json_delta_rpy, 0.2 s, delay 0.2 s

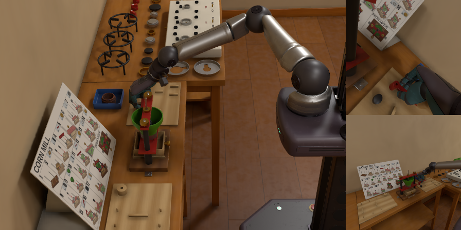R 635 -180 38, 0 1 -100, 99 14 1, 8, tips 15 34 125, 22 58 127, 2 56 125, -10 40 66, -22 39 59. Base. Camera 390 1398 1279, 6 -78 -63, -100 -4 -5

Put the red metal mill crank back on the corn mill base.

{"arm": {"position": {"x": -0.1, "y": -0.2, "z": 23.0}, "rotation": {"roll": 0.1, "pitch": 0.1, "yaw": -2.0}, "grip": 0.00, "thumb": {"thumb_x": 1.2, "thumb_y": 9.8, "thumb_z": -2.8}}}
